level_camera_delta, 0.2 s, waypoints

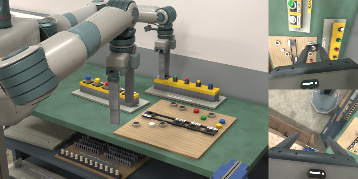R -34 509 1100, 0 100 0, 25 0 97, 128. L 126 679 1813, 0 100 -1, 39 1 92, 42. Base. Camera 820, 0 38 92, 100 0 0

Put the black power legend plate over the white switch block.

R500500500500500500500 L501499525501475499490 B500500500
